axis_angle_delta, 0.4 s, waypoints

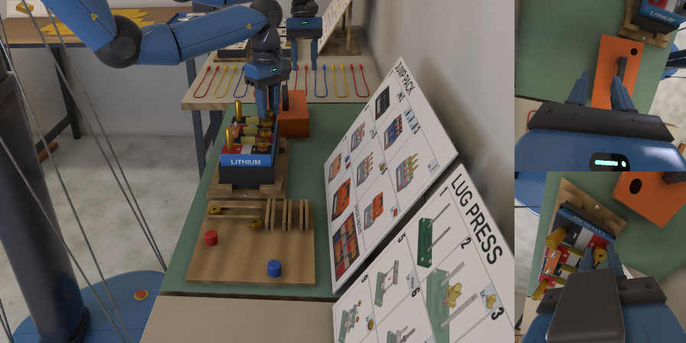R 532 21 117, 0 0 -100, 81 58 0, 25. L 637 218 160, -2 -41 -91, -100 4 0, 40. Base. Camera 513 -1028 570, -1 86 -51, 100 -1 -4

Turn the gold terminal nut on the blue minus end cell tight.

right position: -0.1 0.0 0.2; rotation: 0.00 0.00 -1.00 50.0; gripper: 1.3
left position: -0.1 0.0 0.1; rotation: 0.96 -0.26 0.11 0.8
base: 0.0 0.0 0.0
